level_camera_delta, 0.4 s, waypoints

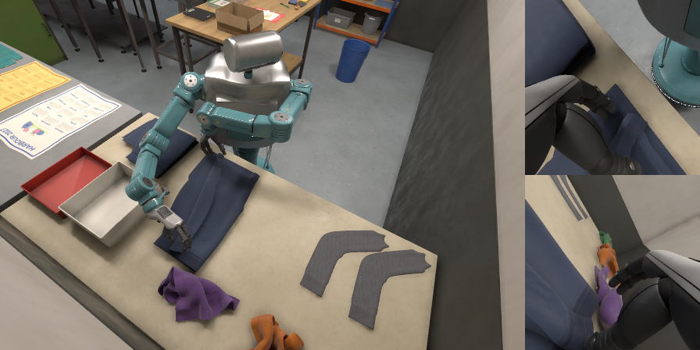R -225 818 333, 19 85 -49, 79 -43 -44, 73, tips 15 3 125, 21 91 125, 4 90 125. L -146 828 764, 46 85 -24, 75 -52 -40, 72, tips 15 -4 124, 22 -90 125, 4 -90 125. Base. Camera 1684, 6 79 61, 100 -7 0

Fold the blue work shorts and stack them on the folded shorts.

R510478521515499514510t500494500i500506500m500506500 L501475490513499525509t500506500i500495500m500495500 B500500500
